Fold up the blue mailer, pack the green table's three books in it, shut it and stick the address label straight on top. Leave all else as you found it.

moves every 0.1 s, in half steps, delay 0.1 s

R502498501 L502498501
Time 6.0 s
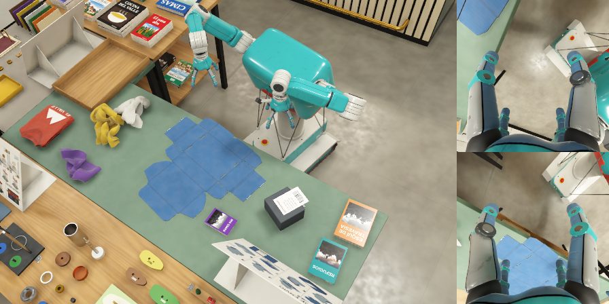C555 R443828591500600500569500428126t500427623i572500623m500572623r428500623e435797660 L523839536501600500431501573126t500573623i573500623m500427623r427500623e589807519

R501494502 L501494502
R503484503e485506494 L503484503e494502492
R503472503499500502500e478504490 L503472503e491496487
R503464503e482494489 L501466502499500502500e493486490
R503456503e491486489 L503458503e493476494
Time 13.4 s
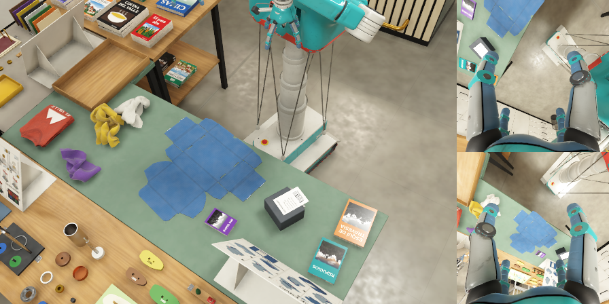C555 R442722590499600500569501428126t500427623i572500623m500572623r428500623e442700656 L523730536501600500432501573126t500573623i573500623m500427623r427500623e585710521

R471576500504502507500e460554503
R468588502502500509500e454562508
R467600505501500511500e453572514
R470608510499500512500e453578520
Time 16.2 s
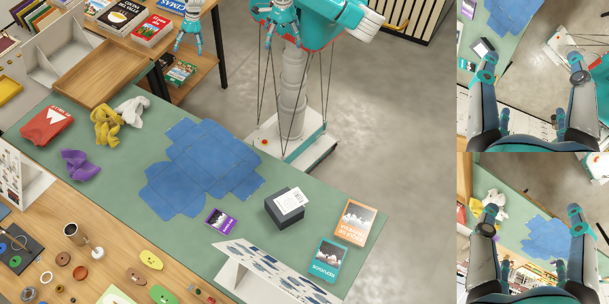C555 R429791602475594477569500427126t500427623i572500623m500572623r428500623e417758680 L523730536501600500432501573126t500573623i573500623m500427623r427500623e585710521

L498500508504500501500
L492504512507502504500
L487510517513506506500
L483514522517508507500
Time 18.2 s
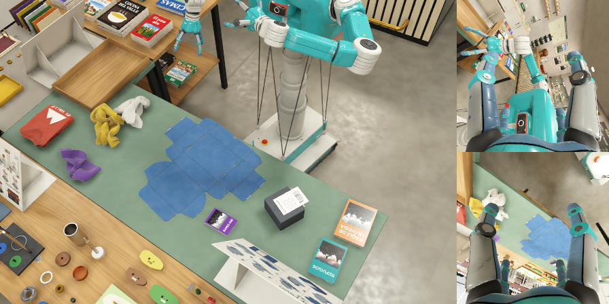C555 R429791602475594477569500427126t500427623i572500623m500572623r428500623e417758680 L487725568444509582460410482126t500573623i573500623m500427623r427500623e586735512

L447502429560450494500e516552494
L450524413558446487500e518550497
L457546403555444480500e519546497
L464566399554444471500
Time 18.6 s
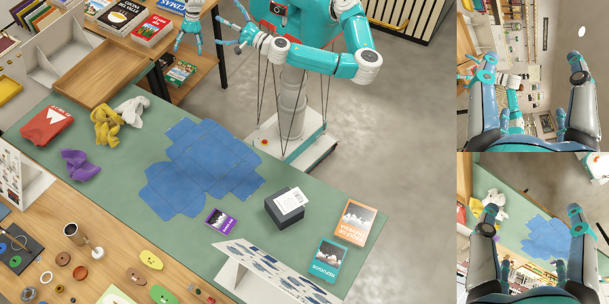C555 R429791602475594477569500427126t500427623i572500623m500572623r428500623e417758680 L475727550416483552471432432126t500573623i573500623m500427623r427500623e590746511

L473576403551446466500
L483576412550448464500e512534501
L493572421550452462500e506524502
L500566432546456461500e502514501
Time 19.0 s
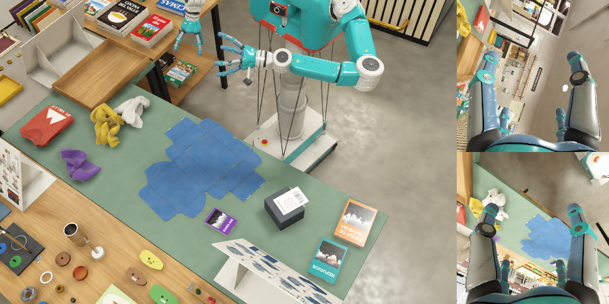C555 R429790601475594477569500427126t500427623i572500623m500572623r428500623e417758680 L469744529401496510492469405126t500573623i573500623m500427623r427500623e593754511

L507564444544458460500e498506499
L517564455540460459500e492500500
L526564466536462460500e492500500
L536564477534464460500e494504500
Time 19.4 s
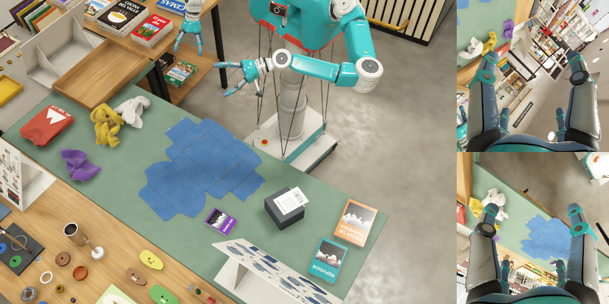C555 R429791602475594477569500427126t500427623i572500623m500572623r428500623e417759680 L471760516405527483518500402126t500573623i573500623m500427623r427500623e592756511

L542562485532468459500e494504500
L548560493528472460500e494502500
L552556498523474461500e494502500
L555548503523476461500e494502500
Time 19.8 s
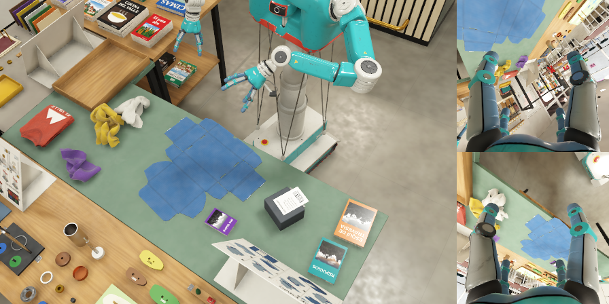C555 R429791602475594477569500427126t500427623i572500623m500572623r428500623e417758680 L481775513424559472542512410126t500573623i573500623m500427623r427500623e591757511

L554544509521478462500e492500500
L553538513516482465500e492498500
L553530513513484468500e494500500
L551522512512486470500e498502499
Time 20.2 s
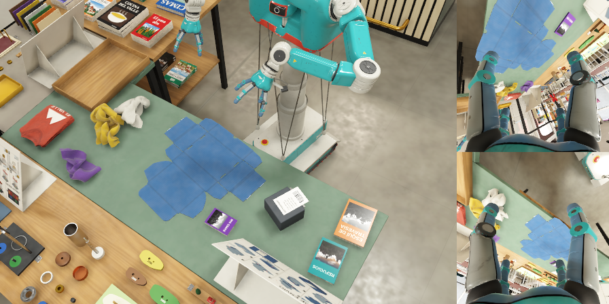C555 R429791602475594477569500427126t500427623i572500623m500572623r428500623e417759680 L494785514448580472559510420126t500573623i573500623m500427623r427500623e590757511

L546518513512490472500e498502499
L540514513509492475500e498502499
L534508512505492481500e496504501
L529506508504494485500
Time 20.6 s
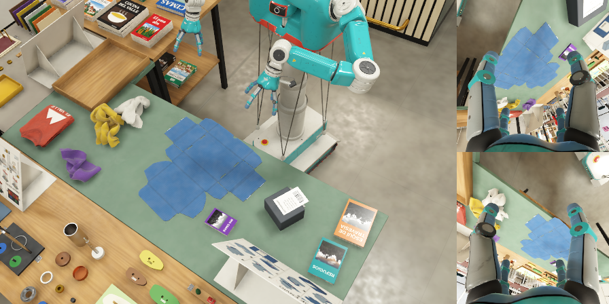C555 R429790601475594477569500427126t500427623i572500623m500572623r428500623e417758680 L504790517466591475566504425126t500573623i573500623m500427623r427500623e590757511

L523504506504496487500
L517502505503498490500
hold
L504498501
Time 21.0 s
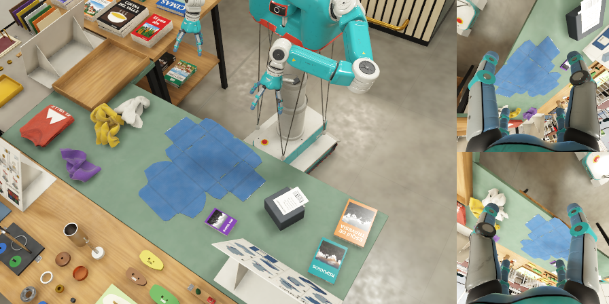C555 R429791602475594477569500427126t500427623i572500623m500572623r428500623e417758680 L508791518475594476568500427126t500573623i573500623m500427623r427500623e589757511

L502496501500498500500
hold
hold
L501498502
hold
